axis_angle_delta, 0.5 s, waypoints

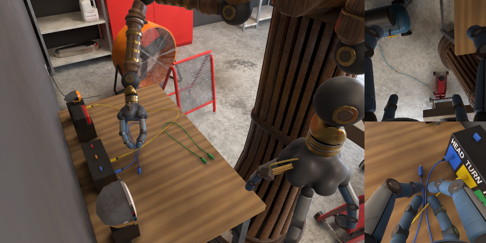R 571 -283 78, 36 63 -69, 38 -77 -51, 21, tips 0 -21 179, 21 0 179, 0 20 179, -20 0 179. L 467 384 356, -1 0 -100, 46 -89 0, 195, tips 0 110 179, 110 0 179, 0 -110 179, -110 0 179. Camera 889 531 898, -44 -63 -63, -81 58 -1

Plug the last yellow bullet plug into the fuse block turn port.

right position: -0.1 0.7 -2.1; rotation: -0.02 0.06 1.00 6.3; gripper: 2.2; thumb: 0.0 0.0 0.0; index: -0.1 0.0 0.0; middle: 0.0 0.1 0.0; ring: 0.0 0.0 0.0
left position: 0.0 0.0 0.0; rotation: -0.83 0.52 -0.19 0.1
